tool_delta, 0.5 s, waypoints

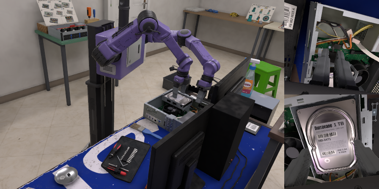R 271 660 1216, 0 100 1, 67 0 74, 77. L 384 669 1161, -21 95 -22, -60 -31 -74, 13. Base. Camera 1532, 3 49 87, 100 -7 0

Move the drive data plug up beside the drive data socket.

R465373447493485502458 L492502498517501500490 B500500500
